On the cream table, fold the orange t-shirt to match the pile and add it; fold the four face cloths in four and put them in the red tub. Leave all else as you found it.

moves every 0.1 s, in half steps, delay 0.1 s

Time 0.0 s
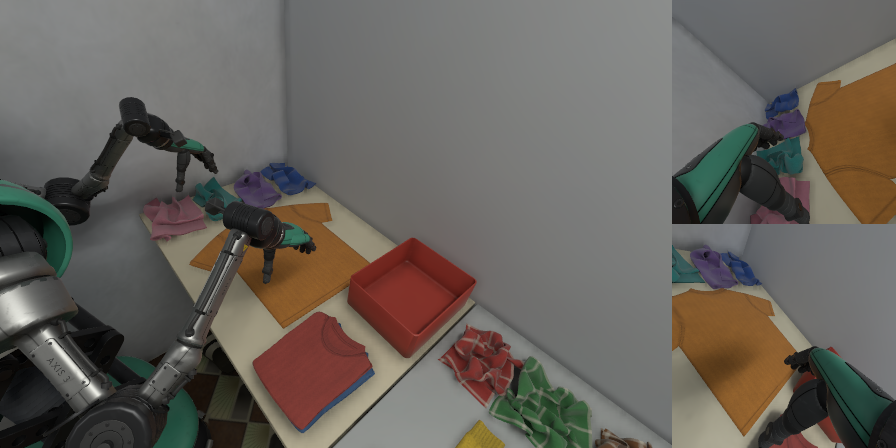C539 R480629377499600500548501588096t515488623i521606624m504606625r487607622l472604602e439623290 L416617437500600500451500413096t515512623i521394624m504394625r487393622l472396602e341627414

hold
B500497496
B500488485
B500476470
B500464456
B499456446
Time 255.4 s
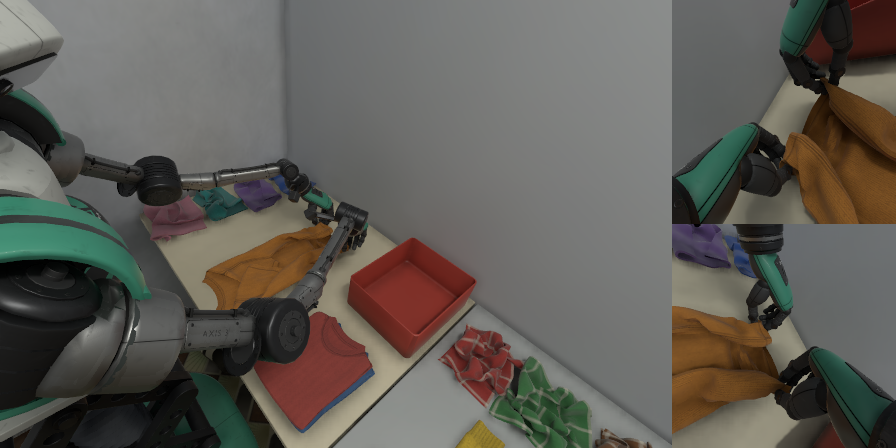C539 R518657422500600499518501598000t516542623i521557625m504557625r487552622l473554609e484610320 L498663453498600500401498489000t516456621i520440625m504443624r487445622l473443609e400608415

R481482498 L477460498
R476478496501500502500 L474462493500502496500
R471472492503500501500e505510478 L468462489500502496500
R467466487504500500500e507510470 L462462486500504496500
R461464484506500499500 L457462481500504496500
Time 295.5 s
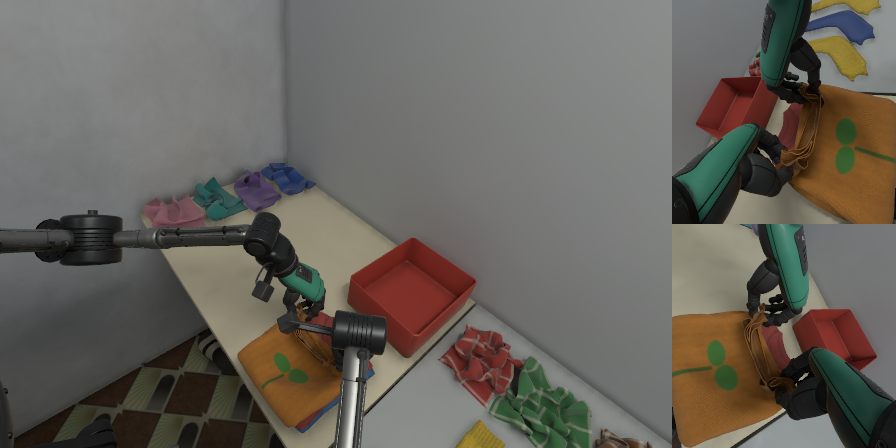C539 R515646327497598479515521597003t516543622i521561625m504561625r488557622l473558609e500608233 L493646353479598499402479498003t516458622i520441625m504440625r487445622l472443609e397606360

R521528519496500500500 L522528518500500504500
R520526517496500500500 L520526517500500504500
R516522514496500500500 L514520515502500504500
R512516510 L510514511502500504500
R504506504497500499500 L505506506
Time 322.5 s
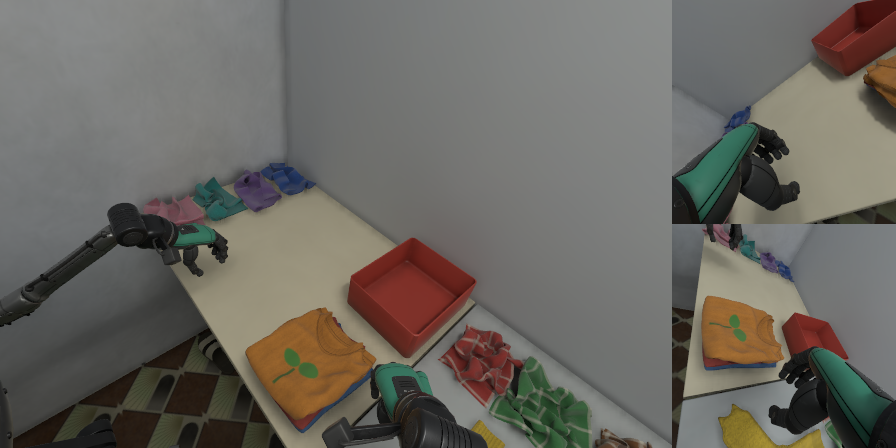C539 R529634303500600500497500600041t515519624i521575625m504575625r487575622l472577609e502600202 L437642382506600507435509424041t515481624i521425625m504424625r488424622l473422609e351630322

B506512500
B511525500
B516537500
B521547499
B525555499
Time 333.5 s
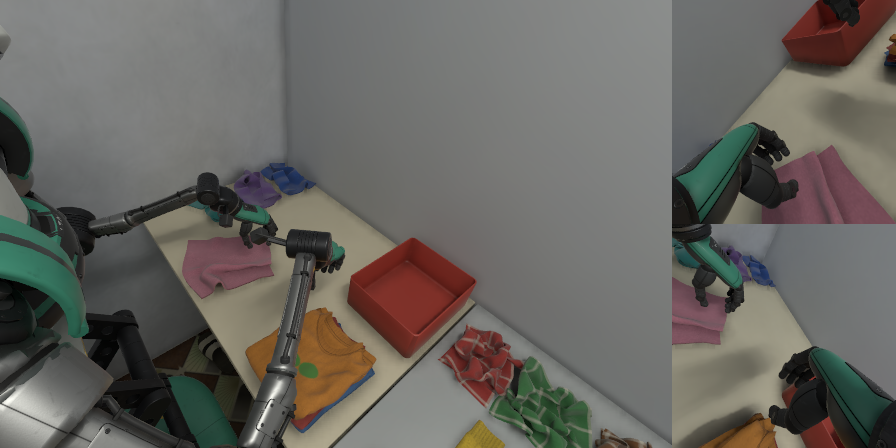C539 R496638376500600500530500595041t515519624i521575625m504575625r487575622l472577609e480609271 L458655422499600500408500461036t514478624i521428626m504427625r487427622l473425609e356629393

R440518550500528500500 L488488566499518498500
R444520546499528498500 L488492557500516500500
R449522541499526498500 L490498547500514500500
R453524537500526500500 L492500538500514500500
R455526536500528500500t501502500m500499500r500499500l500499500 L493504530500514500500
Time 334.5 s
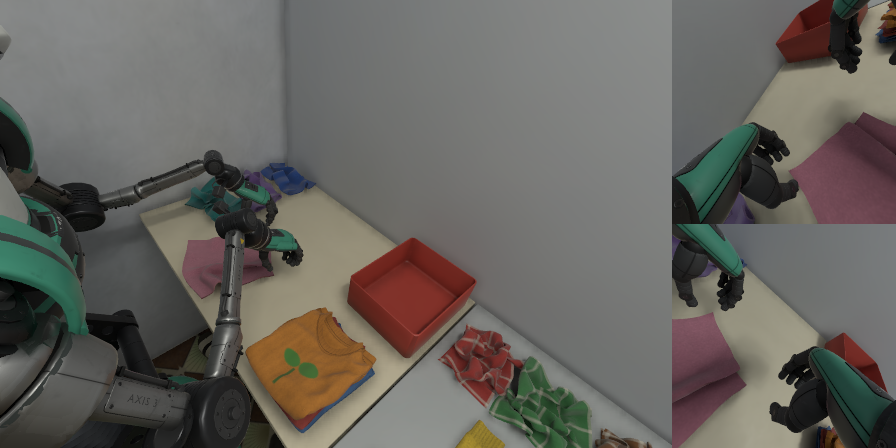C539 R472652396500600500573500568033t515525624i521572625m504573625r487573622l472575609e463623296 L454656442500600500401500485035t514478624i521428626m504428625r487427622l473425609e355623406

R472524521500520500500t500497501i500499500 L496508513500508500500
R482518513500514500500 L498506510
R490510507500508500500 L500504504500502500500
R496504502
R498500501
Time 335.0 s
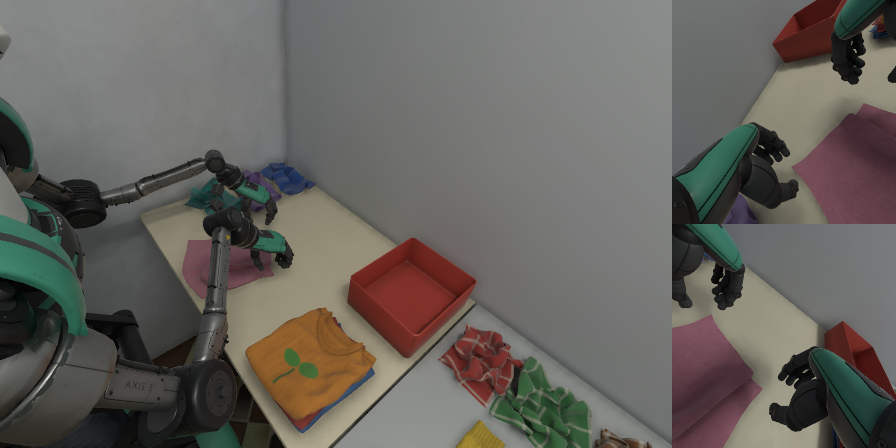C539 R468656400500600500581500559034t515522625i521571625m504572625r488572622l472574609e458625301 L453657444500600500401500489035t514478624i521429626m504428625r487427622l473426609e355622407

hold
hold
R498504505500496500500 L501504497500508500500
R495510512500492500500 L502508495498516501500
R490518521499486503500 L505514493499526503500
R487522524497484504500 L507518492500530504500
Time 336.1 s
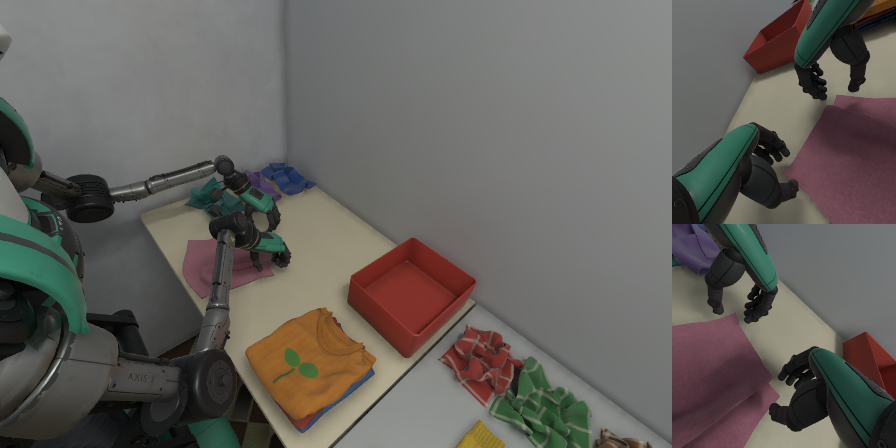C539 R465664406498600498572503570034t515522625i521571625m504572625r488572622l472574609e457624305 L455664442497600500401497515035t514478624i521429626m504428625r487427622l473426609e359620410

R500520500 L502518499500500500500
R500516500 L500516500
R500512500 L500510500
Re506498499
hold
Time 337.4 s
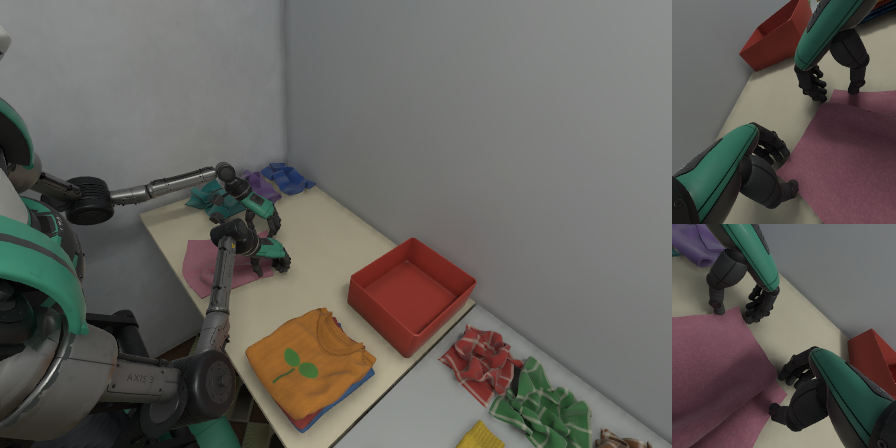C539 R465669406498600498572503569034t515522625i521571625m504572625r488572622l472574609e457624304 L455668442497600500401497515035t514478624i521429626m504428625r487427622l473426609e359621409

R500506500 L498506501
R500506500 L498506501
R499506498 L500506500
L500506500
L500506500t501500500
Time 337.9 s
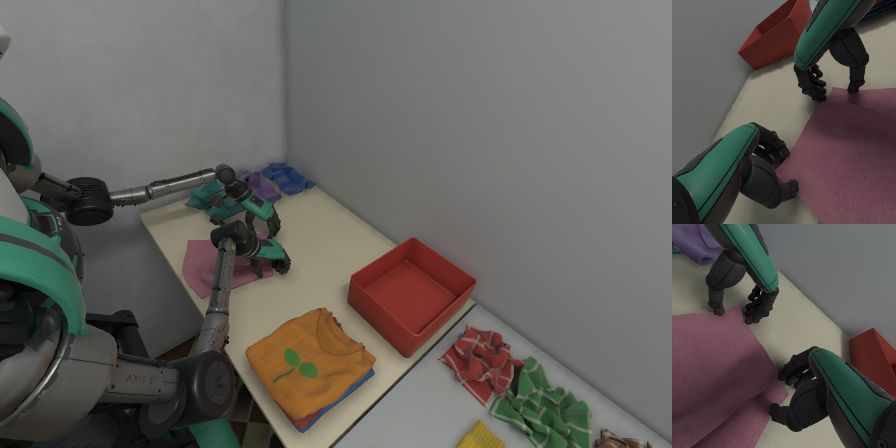C539 R465669406498600498572503569034t515522625i521571625m504572625r488572622l472574609e457624304 L455670441497600500401497515035t514478624i521429625m504428625r487427622l473426609e359621409

R502506499 L500506500
Li500499500
Rt500499500 Lt501499500
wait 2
R500506500500498500500t500501500r500496500l500495500 L498506501m500501500r500505500l500504500
R499506498t501508498i500496499m500498499r500494500l500494500 Lt501492499i500503500m500503500r500506500l500506500
R499506498500500500500t501515497i500492499m500496499 Lt501485497i500507499m500504499
Rt502519495i499491498m500495499 Lt502481495i500510498m500505498r500503500l500503500
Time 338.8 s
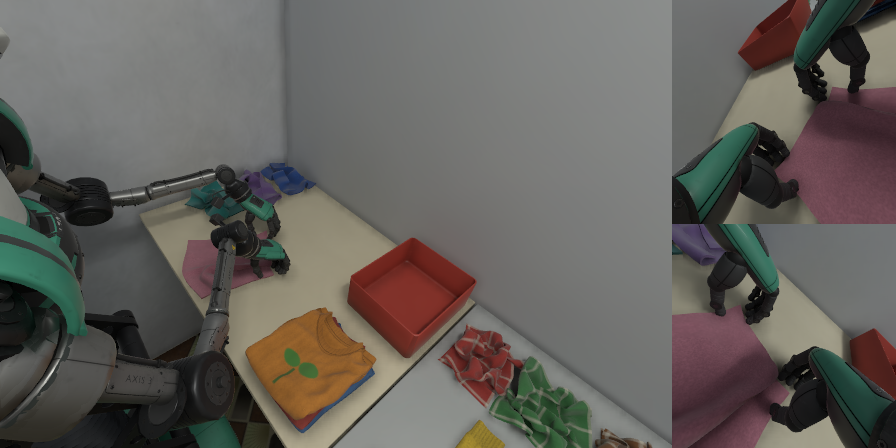C539 R465670405498600498571503570030t515525624i521569625m504571625r488568622l472570609e457625304 L455670441497600500401497515030t515475624i521430625m504430625r487432622l472431609e359621409

Ri499493498l500498500 Lt501485496i500509498m500505498r500503500l500503500
R500504500t501509498i500494499m500496500r500497500l500497500 L498504501i500506499m500505499r500504500l500503500
L497504499l500503500
R499504498m500497500r500497500l501497500 Lt500498500r500503500l500503500
Rt500500501m500498500r500497500l501497500 Lt499501501i500501500m500502500r500503500l500503500
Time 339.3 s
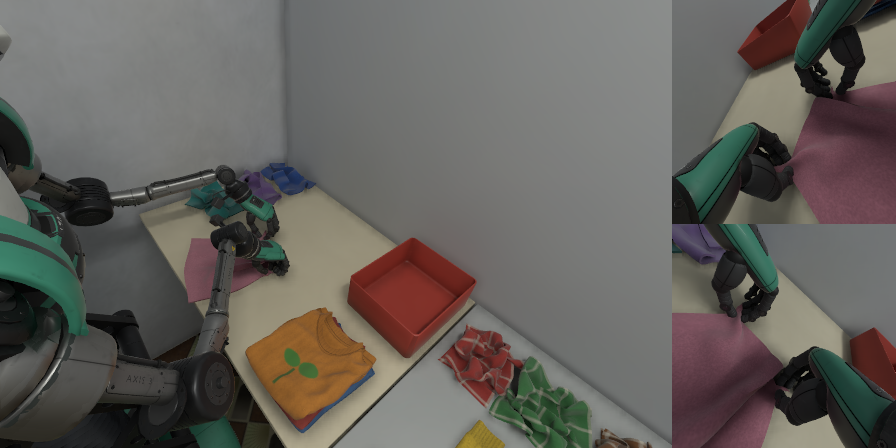C539 R465670405498600498572503570006t517542620i521561624m504565624r488564622l472566609e457625304 L455670442497600500401497515007t517460620i521439624m504436624r487437622l472435609e359621408

R499506498t499497502i500499500r500497500l500496500 L498506501t499503502i500500501m500501501
Rt499494503i500501501m500500501r500497500 Lt499505502i500499501r500502500l500502500
Rt499493502m500500501 Lt499505502r500502500
Lr500502500l500502500
R499508498t499493502i500502501r500502500l500502500 Lt499504501
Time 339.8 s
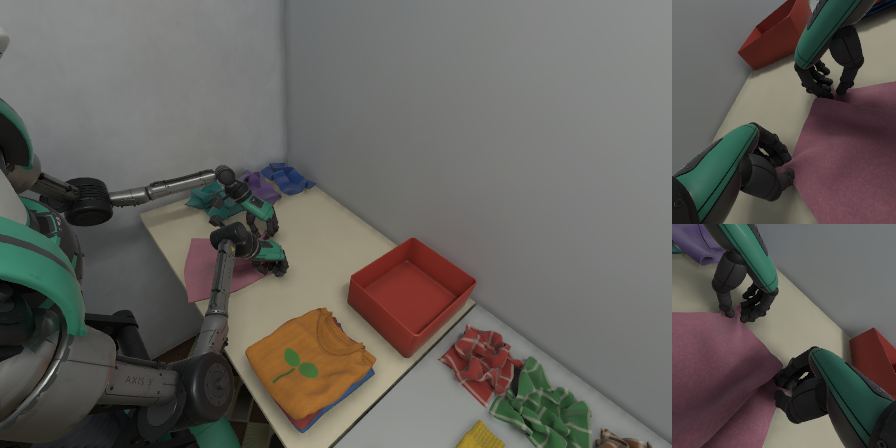C539 R465670405498600498572503570008t516539622i521560624m504564625r488560622l472562609e457625304 L455670441497600500401497515010t516464623i521439624m504437625r487441622l472438609e359621408

Rt499493503i500503501m500501501r500501500l500501500 L496508500t500499500i500501500m500502500
R498508496t500500501i500499500m500499500r500499500l500499500 L494506501t500493498i500504499m500504499
R498506496t501508498i500495499m500497499 Lt501488496i500507498m500505499
Rt501511496i500492497m500495498r500497500l501498500 Lr500501500l500501500
R499506498t501511496l501498500 Lt501490497
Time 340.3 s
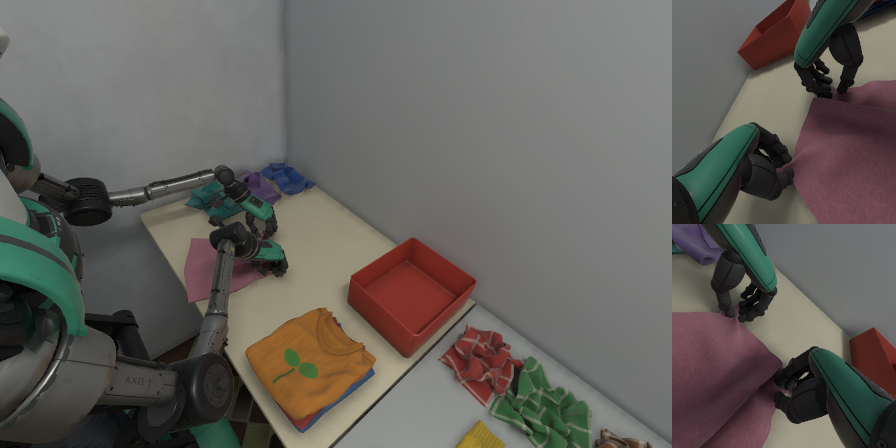C539 R464670405498600498572503570004t516541622i521558624m504562624r488560622l472561609e457625303 L454670442497600501401497515005t516460622i521442624m504439624r487442622l472440609e358621408

Ri499495498 L498506501i499506499m500504499r500502500l500502500
R499504498r500499500
R499504498m500499500 L496508500t501490496i500507498r500502500l500502500
R499506498i500496499l500499500 Lt501489496i500507498m500505499
Rm500499500r500499500
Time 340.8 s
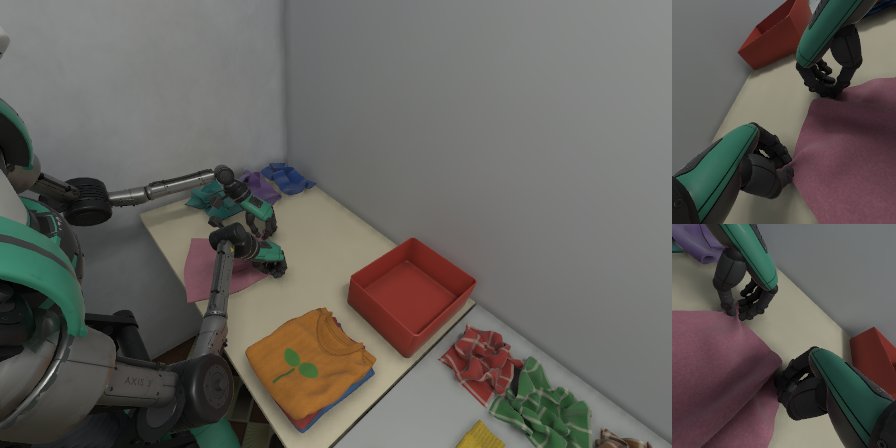C539 R464670405498600498572503570000t516548619i520556623m504559623r488557622l473560609e457625303 L454670442497600501401497515004t516460622i521442624m504440625r487444622l472442609e358621408

R499506498t501503499m500499500 L497506499
Rt501504499i500495499l500499500 Lt501488496i500508498r500501500l500501500
Rm500499500r500499500 Lm501505498
Rm500498500 L496508500r500502500l500502500
R496508497t501505498r500499500l500499500 Lt501487495i499508497m501506498
Ri500494498r500499500 Lm500506498
R497506499t501506498l500499500 Li499509497
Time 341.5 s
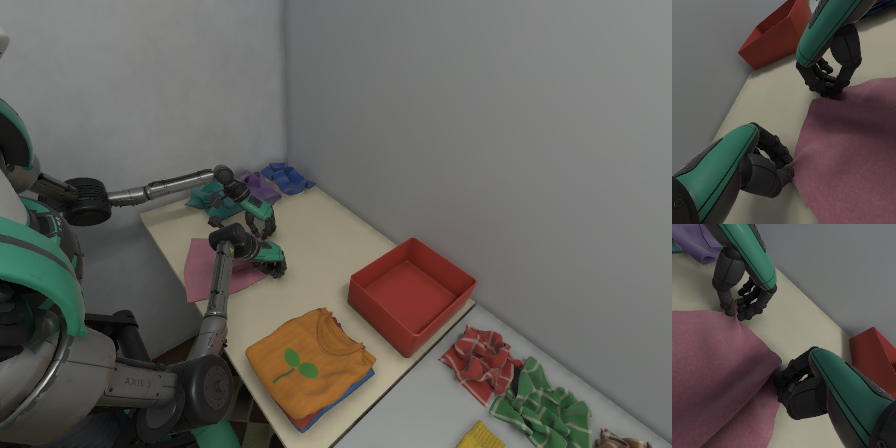C539 R464670405498600498572502570000t516548620i521556624m504557624r488555622l473557609e457625303 L454670442497600501401497515003t516460623i521443625m504442625r487447622l472445609e358621408

hold
Rr500499500
Rm500498500l500499500 Lr500501500
Ri499493498 Lt501486495l500501500
hold
Rt501506498r500499500
Rm500498499l500499500
Ri500493498 L498508501m500506498
Rt502507497i500492498 L498506501
R502500499r500499500 L497500504
R504494500500498500500m501498499 L498494505500498500500i500510497
R510484502501496497500i499492497l500499500 L497482508499496498500r500501500
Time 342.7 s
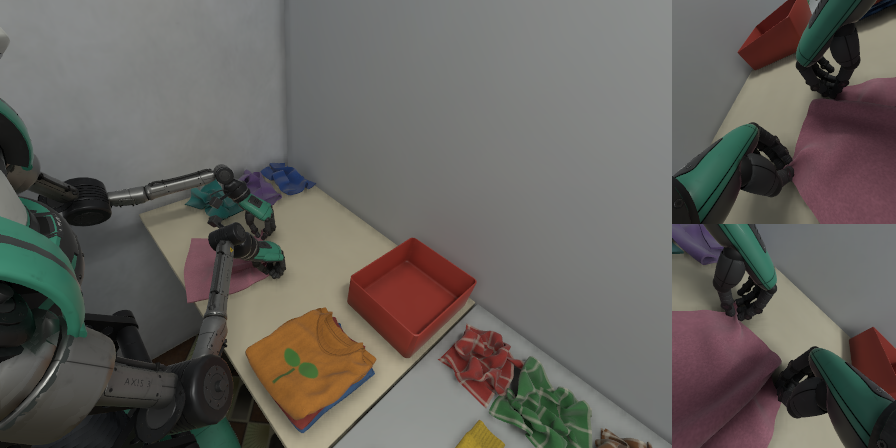C539 R464670404498600498572503570000t515548621i521555625m504555624r488553622l472555609e457625303 L453670442497600500401497515002t516460623i521443625m503442626r487448622l472446609e358621409

R514472502501494497500t502508497m500498500 L500472509500494496500t501486494m501506497l501501500
R517470503501494497500 L501470511500492496500t501485494
R520472504502492499500 L502474513499490498500
R524480508502492499500t502508497i499491497r500499500 L504480516500490500500
R527486513500492500500m500498499l500499500 L505486520500490500500
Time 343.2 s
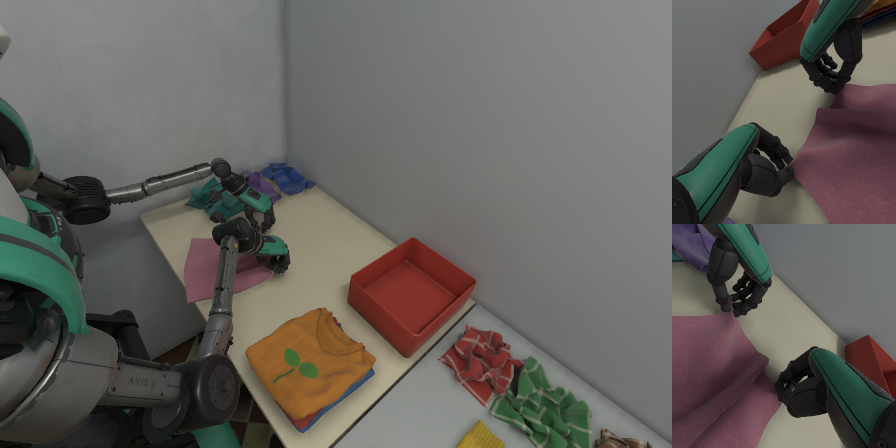C539 R468664405500600499567501574000t515548621i521555625m504554624r488553622l472554609e460623302 L454664445499600500400499508002t516460623i522443625m504443625r487449622l473447609e357621410

R532490520500490500500 L508490525500486500500
R538492523500488500500 L510490529500484500500
R542492526500486500500r500499500 L512490530500484500500
R542492526500488500500t502509496 L512494530500486500500
R538492526503488501500t500492504i500498500m500501502r500497500l500498500 L512494528502486499500
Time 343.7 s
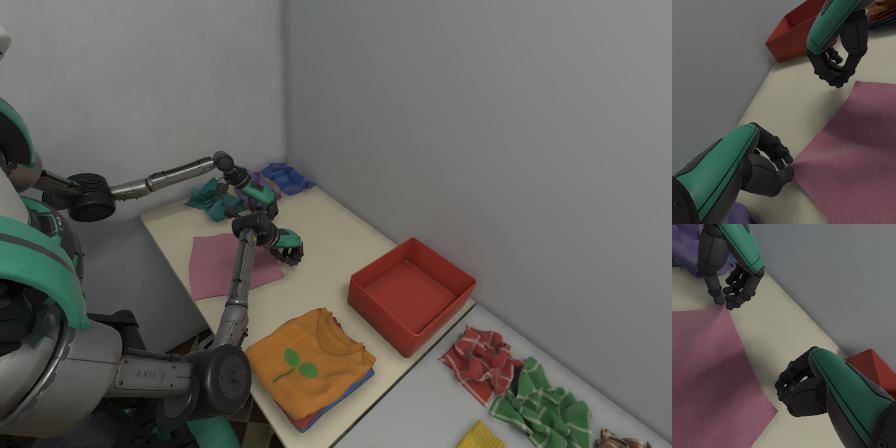C539 R477661411500600499560501580000t515548621i521556625m504554624r488551622l472553609e465619307 L456661451499600500400499496001t516459623i522443625m504444625r487449622l473447609e361619411

R523496515t500495504i500495500m500498502r500500499 L507496519
Rt500496503m500497501l501500500
Rt501502499m500499499r500501500l500501500
Rt502510496i499493497m500497498l500501500
Rt501505498i500496498m500499499
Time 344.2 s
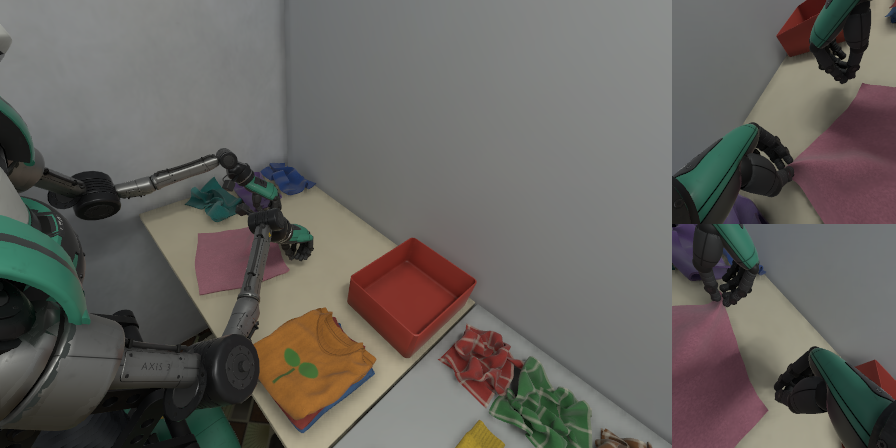C539 R481661413499600500557500583000t514543624i521553626m504552625r488551621l473553609e466618308 L457661454499600500400499491001t516459623i522443625m504444625r487449622l473447609e362619412

Rt501503499i500497499m500499500
R497500499500498500500t501500500i500499499m500501500r500502500l500502500
R494500496500496500500t501494501i499503500m500504501r500506500l500506500
R488500495500494500500t501491501i500506500m500507501r500508500l500507500
R486502494498494501500t501494500i500504500m500504500r500505500 L500498500
R485502492498492501500t500491500i500507500m500507500r500508500l500508500
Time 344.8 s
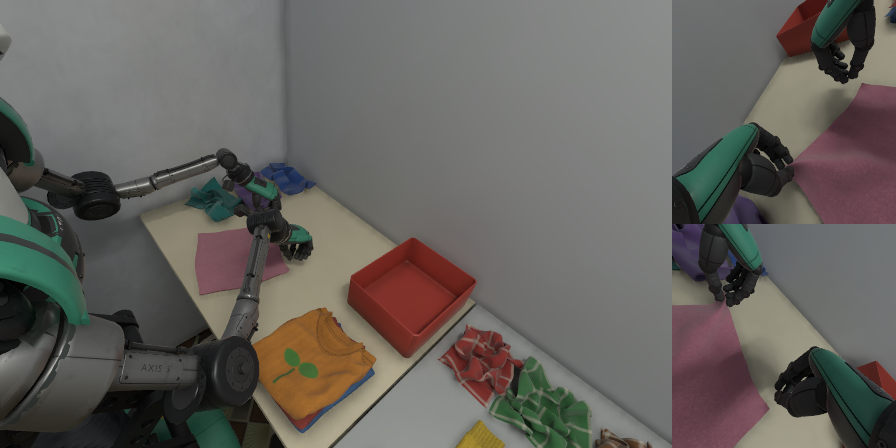C539 R480661413500600500554500584004t515538625i521557626m504557626r488557622l472559609e466618307 L457661454499600500400499491001t516459623i522443625m504444625r487449622l473447609e362619412

R485502492498492501500t500497500i500502500m500502500r500503500l500503500
R485502492500490500500t500493500i500507500m500507500r500507500l500507500
R483504493500490500500t500497500i500503500m500503500r500503500l500503500
R485504492500492500500t500492500i500508500m500508500r500508500l500508500
R486504494498494501500t500497500i500502500m500502500r500502500l500502500
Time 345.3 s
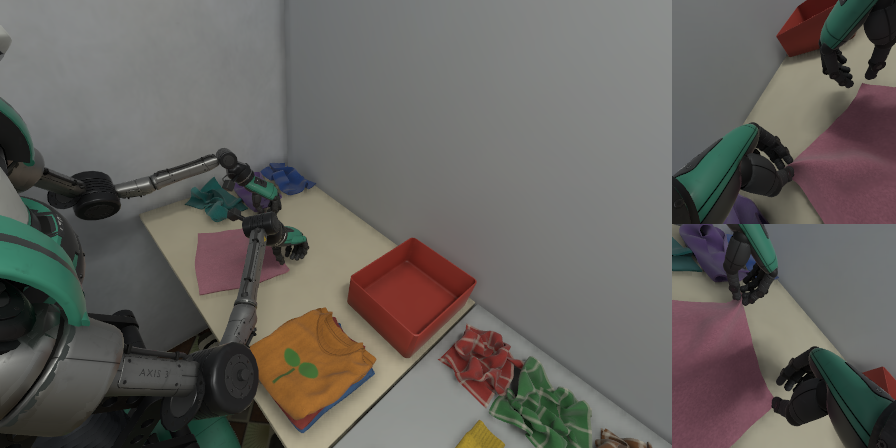C539 R476662411499600499547501588019t515530624i521564626m504564625r488565622l472567609e466619304 L457661455499600500400499491001t516459623i522443625m504444625r487449622l473447609e362619412

R491504496498496501500t500493500i500507500m500507500r500506500l500507500
R495506498500496500500t500495500r500505500
R497510499
R499516498i500502500r500502500
R500520500
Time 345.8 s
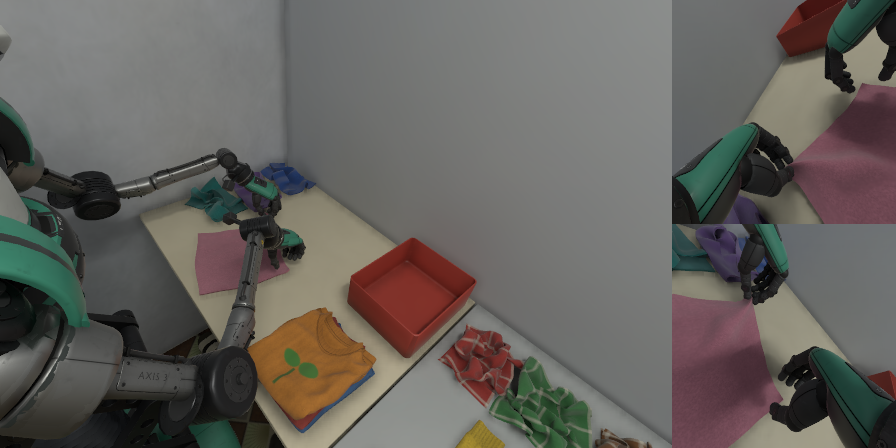C539 R474664410499600499545502590034t515522624i521571626m503571625r488573622l472574609e466620304 L457661455499600500400499491001t516459623i522443625m504444625r487449622l473447609e362619412

R500520500
R500516500
R500510500
R500506500
hold
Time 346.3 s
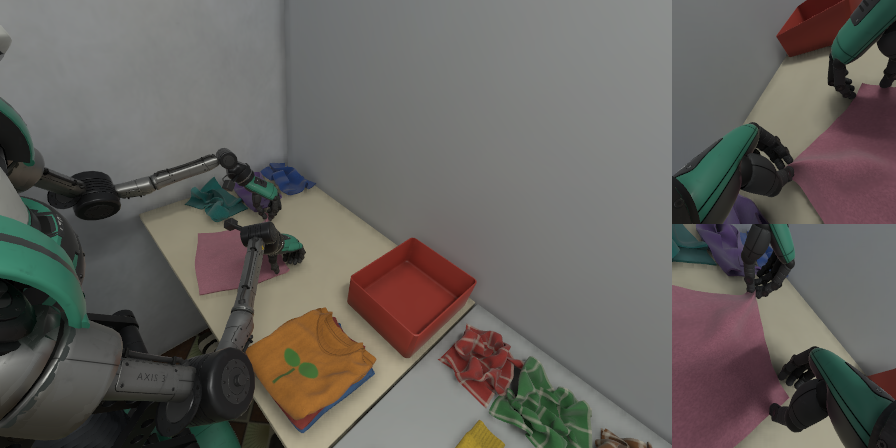C539 R474668410499600498545502589035t515522624i521572626m503572625r488573622l472574609e465620304 L457661455499600500400499491001t516459623i522443625m504444625r487449622l473447609e362619412

hold
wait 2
R499502498
R499504498
R500506500
R500506500
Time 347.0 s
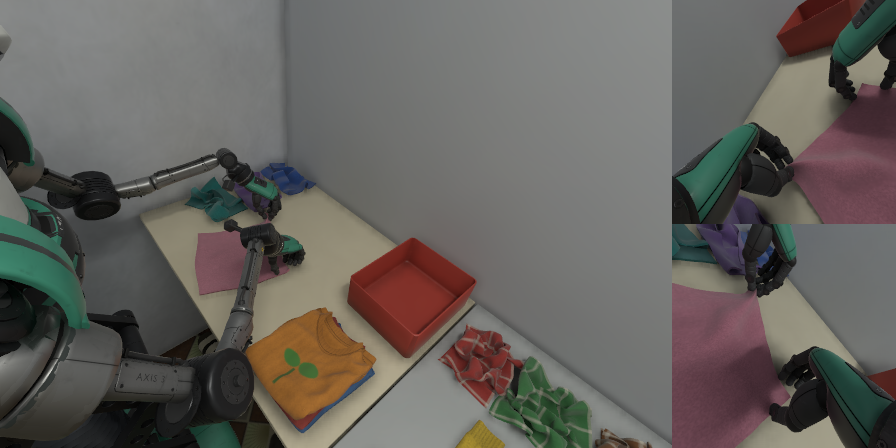C539 R474669410499600499545502589035t515522624i521572626m503572625r488573622l472574609e465620303 L457661455499600500400499491001t516459623i522443625m504444625r487449622l473447609e362619412

R500506500
R499506498
R499508498
hold
hold
Rt501502500i500497500m501498500r500497500l500498500
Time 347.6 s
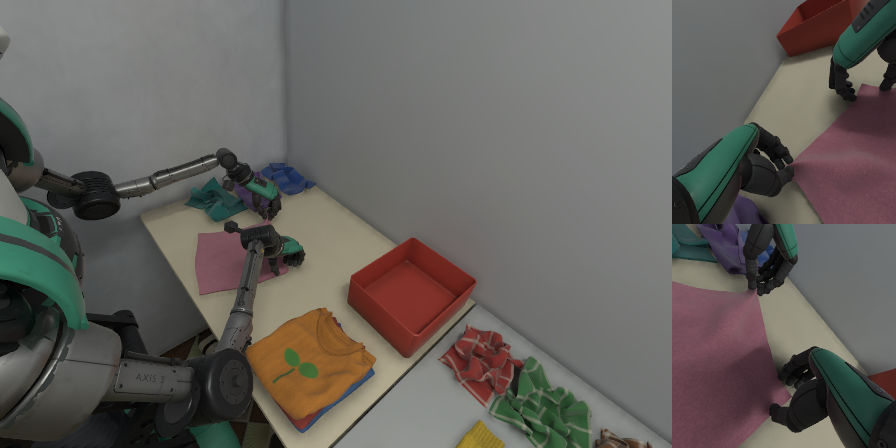C539 R474669410499600499545501589035t515522624i521572625m504572625r488573622l472574609e464621303 L457660454499600500400499491001t516459623i522443625m504444625r487449622l473447609e362619412

Rt501506499i500497499r500493500l500494500
Rt501513497i500493498m500497499
Rt502520495i500491498m500495498l500495500
hold
Ri499494499r500498500l500498500
Rt500505499i499495499m500497500r500497500l500497500
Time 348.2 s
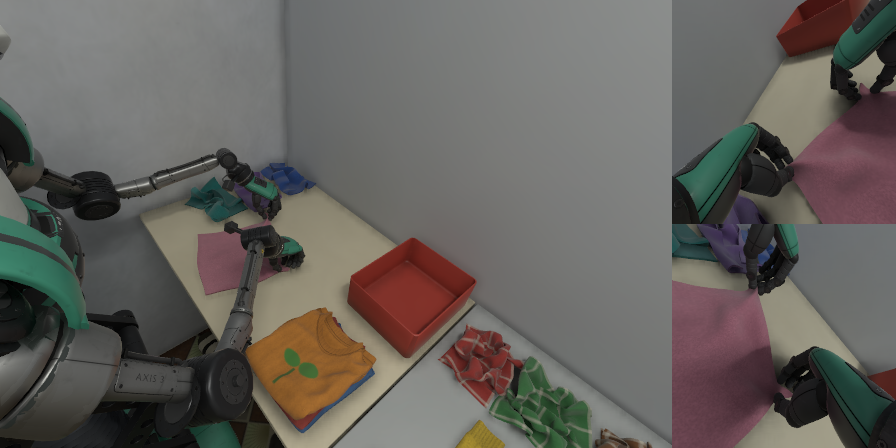C539 R474670410499600499545501589009t517540620i521563624m504566624r488566622l472567609e464621303 L457661454499600500400499491001t516459623i522443625m504444625r487449622l473447609e362619412

R499504498t500502500r500497500
Rt499499501i500498500r500497500l501497500
R501504497t499496502i500500501m500499501r500497500l501497500
R501506497t499494503i500501501
Rt499493503
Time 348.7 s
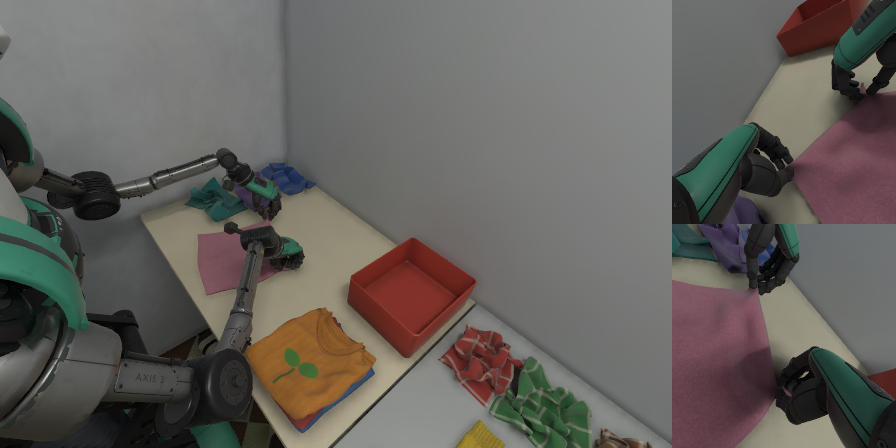C539 R474670410499600499545501590007t516540621i520561624m504563625r488560622l473562609e464621303 L457660454499600500400499491001t516459623i522443625m504444625r487449622l473447609e362619412

Rr500498500l500498500
Rt499494502
Rt499495502m500499500
R498506496t500501500i500497500m500498500
Rt500507498i500494499m500496499
Rt501509497i500493498m500496499r500499500l500499500
R501506497t501508497i500493498m500496499
R501504497t500506498m500497499r500498500l500498500
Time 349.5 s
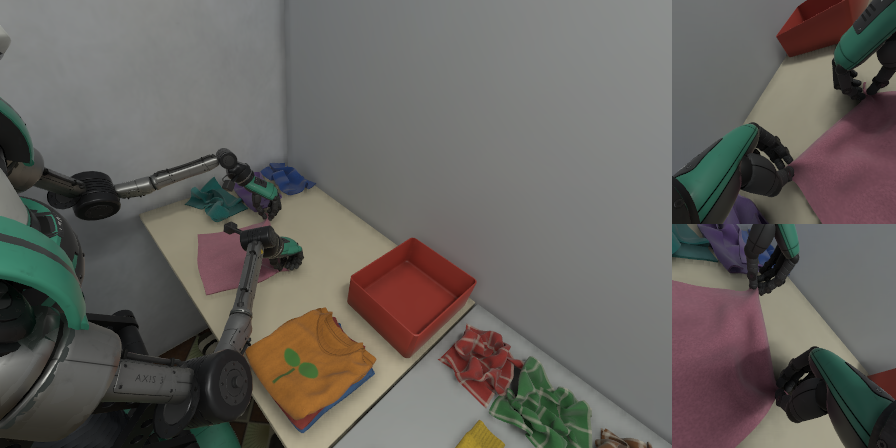C539 R474670410499600499545501589000t517545620i521558624m504560624r488558622l473560609e464621303 L457661454499600500400499491001t516459623i522443625m504444625r487449622l473447609e362619412

R501504497i500494499
Rt500504499m500498500r500498500l500498500
R500506496i500494498m500498500
Rt500504499i500494498m500497500r500498500l500498500
Rt500504499i499493498r500498500
hold
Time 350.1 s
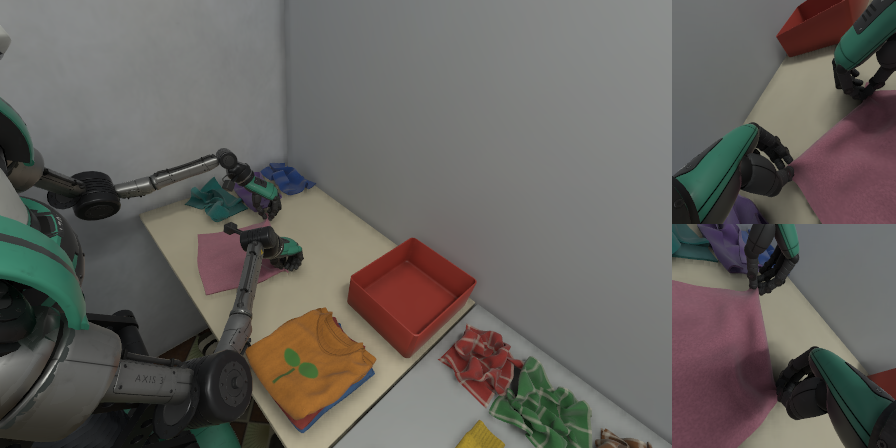C539 R474670410499600499545501590000t516548620i521556624m504556624r488555622l473557609e464621303 L457661454499600500400499491001t516459623i522443625m504444625r487449622l473447609e362619412

Rt500505498m500498499r500498500l500499500
Ri500492498m500498499l500498500
hold
Rm500498500
R500506496t501506498m500498500r500499500
hold
Ri499492497m500498499l500499500
Rt501506498i499491497m500497499r500499500
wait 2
R502502499t501507497r500499500l500499500 L500500500
R504496503 L500502500
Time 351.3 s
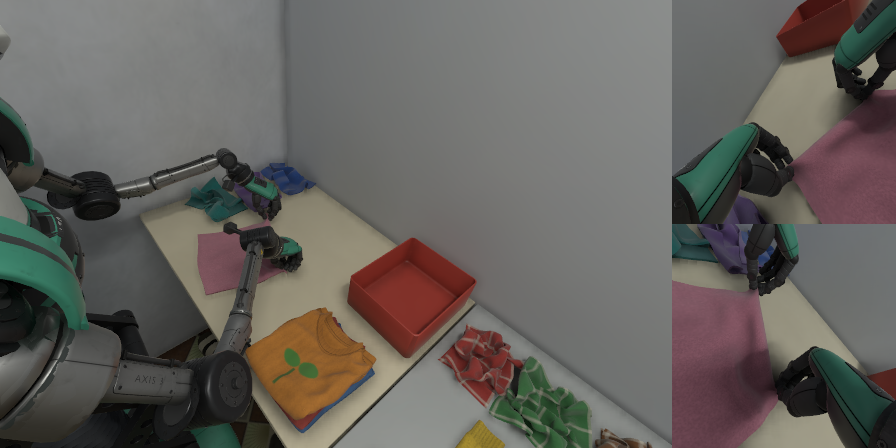C539 R474670410499600499545501590000t516549621i521556625m504553624r488552622l472554609e464621303 L457661454499600500400499491001t516459623i522443625m504444625r487449622l473447609e362619412

R507486510498498501500i499490496 L500504500
R509478513500496500500 L500504500
R512472519 L501504497499498498500
R513476518502496499500
R519482520502496499500t500491504i500498500m500501502r500497500l500498500 L503500501499498498500
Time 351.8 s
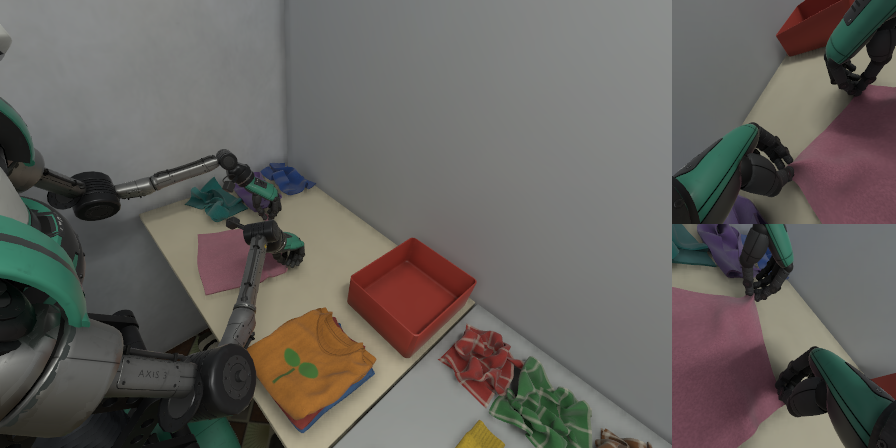C539 R476666413499600499543501590000t515549620i521556625m504553624r488551622l472553609e466619306 L457662454500600500400500491001t516459623i522443625m504444625r487449622l473447609e362619411

R515490513t500494504i500495500m500498502r500496500l500496500
Rm500497501
Rt500501501i500494499m500495500
Rt501502499i500497499m500498499r500503500l500503500
Rt501501499m500500499r500505500l500504500
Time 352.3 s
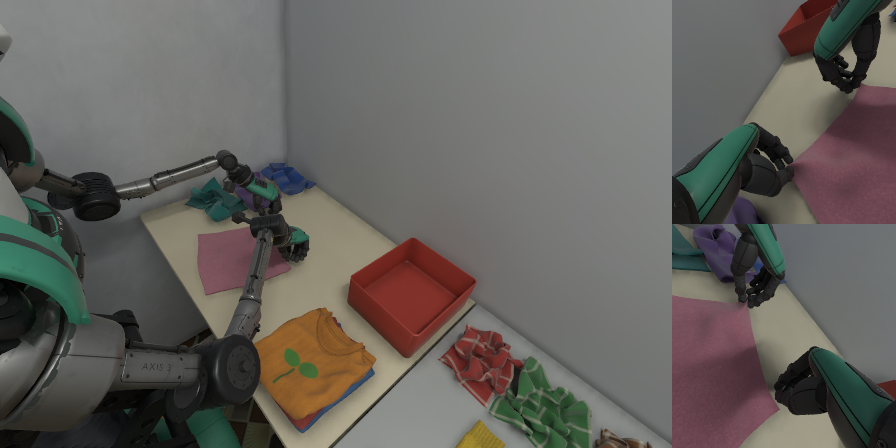C539 R478664415500600499541501591000t514543625i521553626m504551626r488547622l472549609e466618308 L458662455500600500400500490001t516459623i522443625m504444625r487449622l473447609e362619411

R499500498500498500500l500504500
R496500496t500494500i500504499m500506500r500508500l500506500
R493500495500496500500t500497501i500502500m500502501r500503500l500504500
R492500493502494499500t500493501i500506500m500507501r500507500l500506500
R491500491502492499500t500497500i500503500m500503500r500502500l500503500
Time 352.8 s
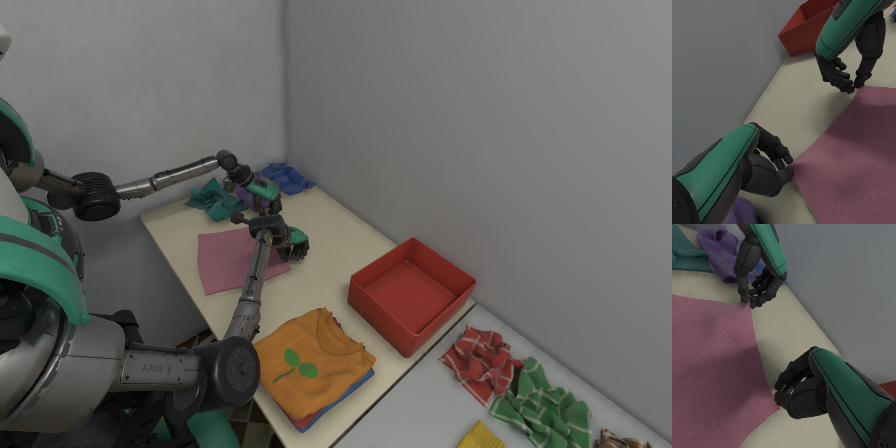C539 R477664414500600500539500592001t515539624i521555625m504554626r488555622l472556609e467618306 L458662454501600500400500490001t516459623i522443625m504444625r487449622l473447609e362619411

R490502489502494499500t500493500i500506500m500507500r500507500l500507500
R489500492502494499500t500496500i500504500m500503500r500503500l500503500
R492500493502494499500t500495500i500504500m500505500r500505500l500506500
R492500493502494499500t501498500m500502500r500502500l500502500
R495502494500496500500t501495500i500505500m500505500r500505500l500506500
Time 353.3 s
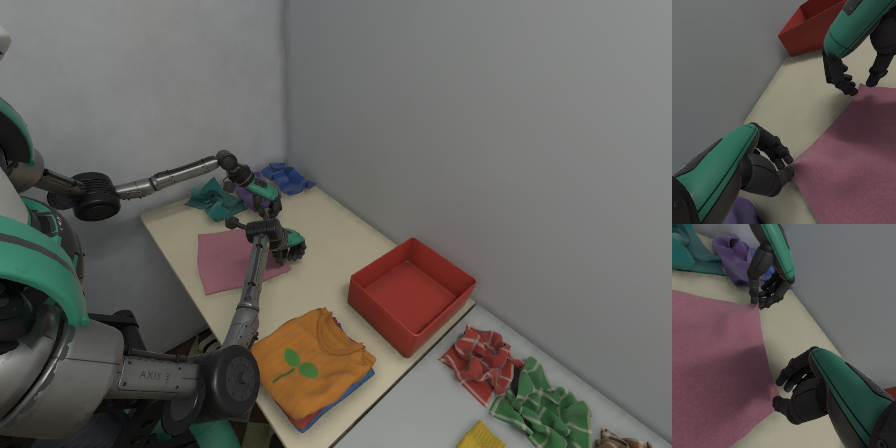C539 R475664412501600501534499594015t514532624i521562625m504562626r488562622l472564609e467619303 L458662454501600500400500490001t516459623i522443625m504444625r487449622l473447609e362619411

R494500496500496500500t500492500i500508500m500508500r500508500l500508500
Rt500493500
hold
hold
hold
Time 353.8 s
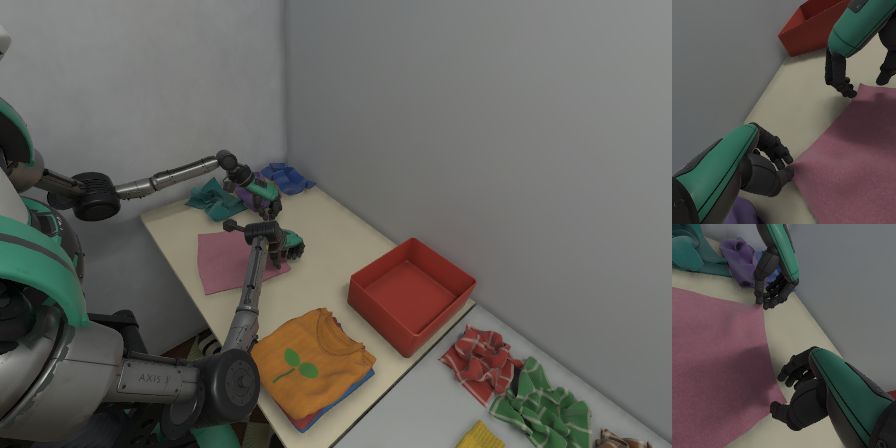C539 R474664411501600501532498595031t515524624i521570625m504570626r487571622l472572609e467619302 L458662454501600500400500490001t516459623i522443625m504444625r487449622l473447609e362619411

hold
R499502498 L501502497
R499508498 L501502493
R496514497 L501504488
R496516497501500502500 L502506486
R496512497 L500508487501502502500
R499510498 L501504488
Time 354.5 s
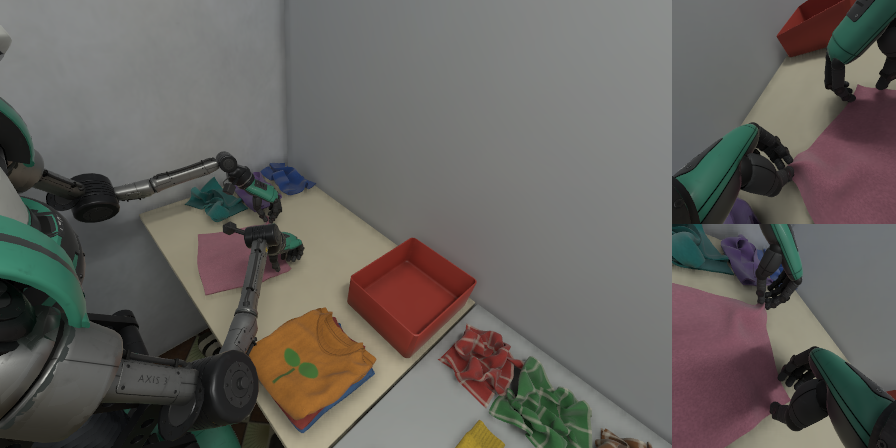C539 R473667411500600502532498595031t515524624i521570625m504570626r487571622l472572609e466620302 L458663452500600500400500490001t516459623i522443625m504444625r487449622l473447609e361620410

hold
L501500497
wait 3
R500500500
R500504500
R500506500
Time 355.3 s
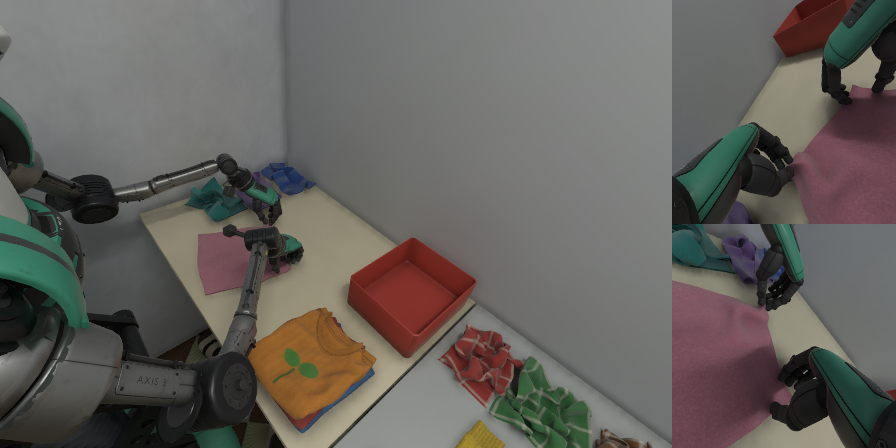C539 R473668411500600502532498595031t515524624i521570625m504570626r487571622l472572609e466620302 L458663451500600500400500491001t516459623i522443625m504444625r487449622l473447609e361620410

R497508499
R498506501
R500508500
hold
R499508498m501500500
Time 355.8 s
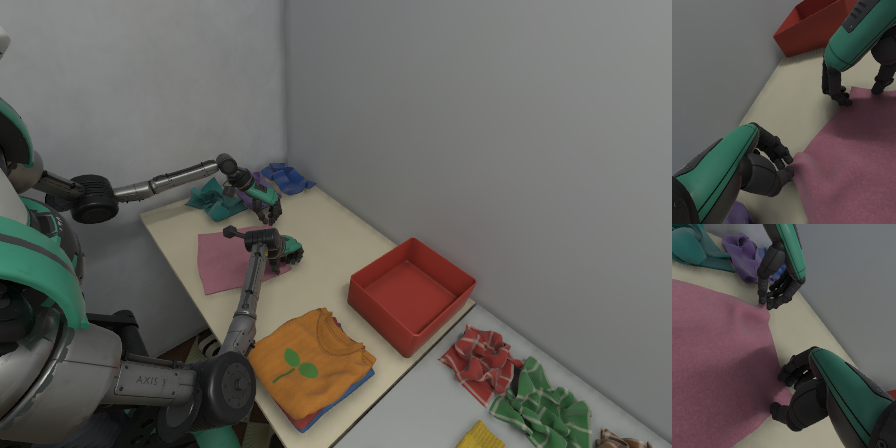C539 R473669411500600502532498595031t514524624i521570625m504570625r487571622l472572609e466620302 L458663451500600500400500491001t516459623i522443625m504444625r487449622l473447609e361620410

Ri499500500
L500500500
Rt501500500
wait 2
Rt501502500i500499500m500499500r500495500l501496500
Rt501510498i500496499m500497499r500494500l501494500
Rt502517496i500492498m500496498
Rt502518495i500491498m500495498l500497500
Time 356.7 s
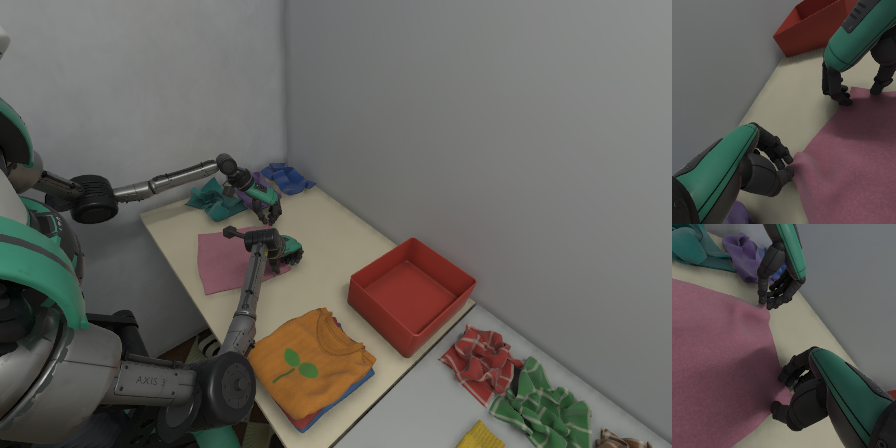C539 R473669411500600502532498595020t515531623i520566624m505567624r487565622l473567609e466620302 L458663451500600500400500491001t516459623i522443625m504444625r487449622l473447609e361620410

Rr500498500l500498500
Ri500496499m500497500r500498500l500498500
Rt500503500i500497500m500497501r500497500l500498500
R501506497i500497500l500498500
Rr500498500l500498500
Rt499498501i500499500r500497500l500497500
R501508497t499496502i500501501l500497500
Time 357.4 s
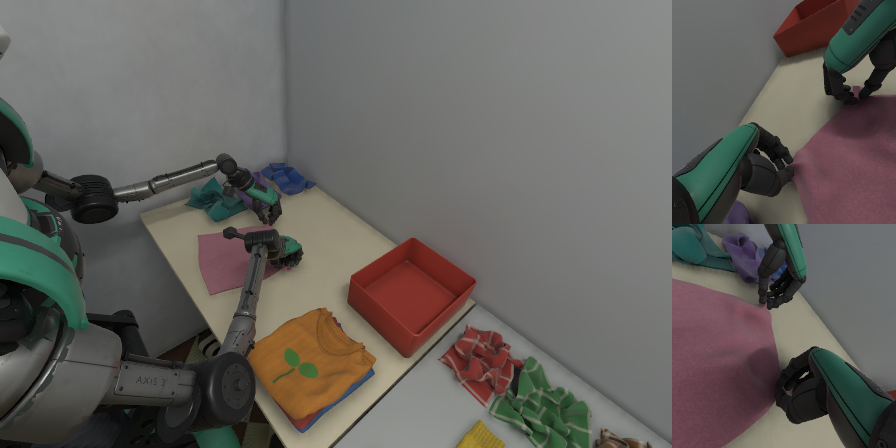C539 R473670411500600502532498595003t516542620i521559623m504562624r488560622l473562609e466620302 L458663451500600500400500491001t516459623i522443625m504444625r487449622l473447609e361620410

Rt499494503
Rr500499500
Rt499495502i500502501m500500501r500499500l500499500
Rt500501500i500499500m500498501r500498500l500499500
Rt500507498i500496499m500496500l500498500
Rt501510496i500494498m500496499
Rt501510496m500496499r500499500l500498500
Ri500496499r500499500
hold
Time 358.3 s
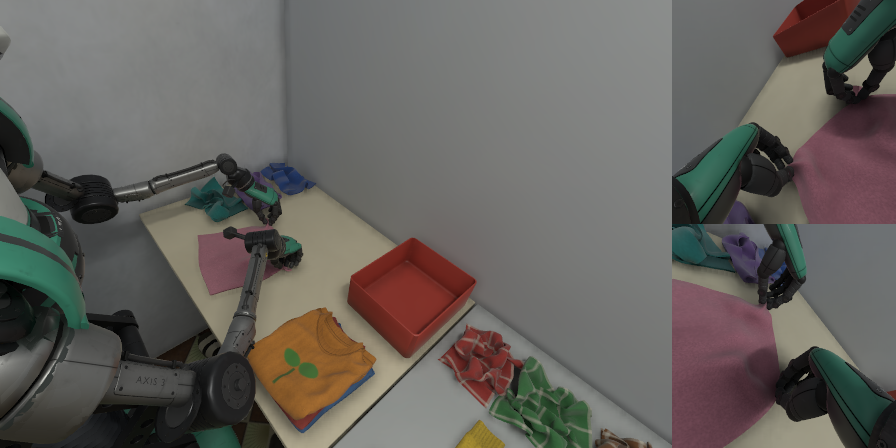C539 R473670411500600503532498595000t517546620i521555623m504558624r488556622l472558609e466620302 L458663451500600500400500491001t516459623i522443625m504444625r487449622l473447609e361620410

Rr500499500
Ri500496499m500497500r500499500l500499500
Rt500506498
Rr500499500
Ri499495499r500499500l500499500
Rt500507498m500497500r500498500
Rm500497499l500499500
Ri500494498l500499500
Rt500508497m500497499r500499500l500498500
Ri500493498
Rm500498500r500499500
hold
Rt500509497m500498500r500499500
hold
R498502496t500505498i500495498m500499500r500501500l500501500
R498492496497500499500t499495501i500501500m500503501r500505500l500505500
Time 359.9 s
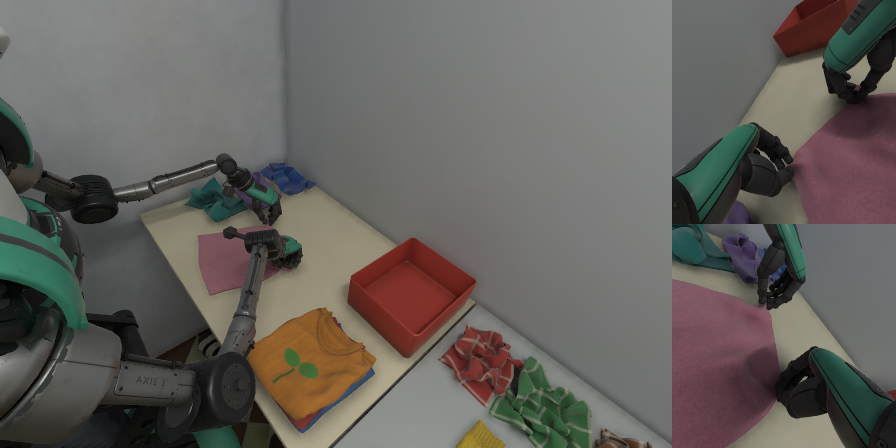C539 R473670411500600503532497595000t516546622i521555625m504554624r488552622l472554609e466620302 L458663451500600500400500491001t516459623i522443625m504444625r487449622l473447609e361620410

R499484498t499488502i500505500m500507501r500508500l500506500
R500480500t499488503i500504501m500505501l500506500
R499484498t500488502i500508501m500507501r500508500l500508500
R497490499t500495501i500503500m500503500r500504500l500505500
R496496500t500492500i500507500m500508500r500508500l500508500
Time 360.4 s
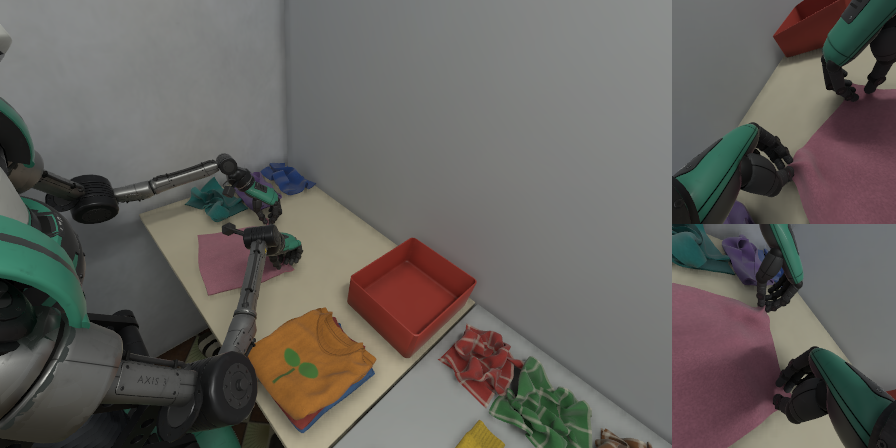C539 R473666411501600501532498595014t515532624i521562626m504561625r488562622l472563609e466620302 L458663451500600500400500491001t516459623i522443625m504444625r487449622l473447609e361620410

Rt500498500i500501500m500502500r500501500l500502500
R496498500t500494500i500506500m500506500r500506500l500506500
R496498500t500498500i500502500m500502500r500502500l500502500
R496498500t500493500i500508500m500507500r500507500l500507500
R496500500t500498500i500502500m500502500r500502500l500502500
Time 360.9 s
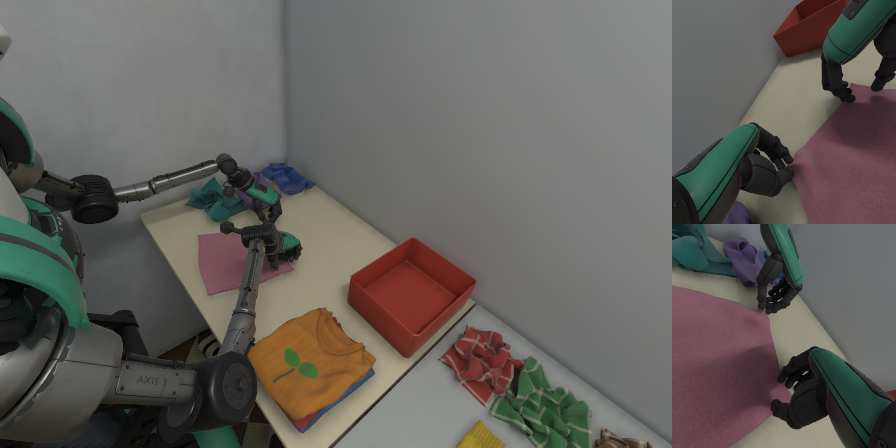C539 R472666411501600502532498595026t515527624i521567625m504568625r487568622l472570609e466620302 L458663451500600500400500491001t516459623i522443625m504444625r487449622l473447609e361620410

R496498500t500493500i500506500m500506500r500506500l501506500
R496498500t500498500i500501500m500502500r500502500l501502500
R496498502t500493500i500507500m500507500r500507500l500507500
R496500502t500498500i500502500m500502500r500502500l500502500
Rt500493500i500507500m500506500r500506500l500506500
